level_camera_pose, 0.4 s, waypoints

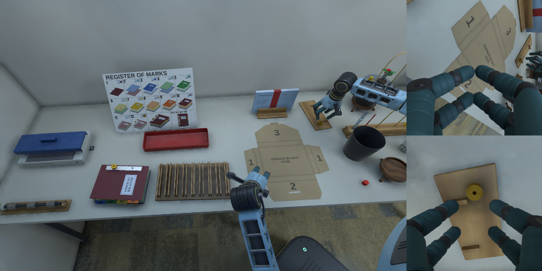R 568 849 727, 0 100 8, -100 0 0, 34, tips 18 -25 131, 19 25 131, -19 25 131, -19 -25 131. L 176 740 336, 37 73 58, 39 -69 61, 0, tips 19 9 129, 19 -8 127, -19 -7 128, -19 5 128. Base. Camera 909, -3 81 58, 100 3 0
R642712432500600508400500500034t500500500i500500500m500500500r500500500 L544685334537573558539431561000t500500500i500500500m500500500r500500500 B500500500

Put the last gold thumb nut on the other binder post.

R642717431501600509400501501034 Lt500483490i500525484m500525481r500474481
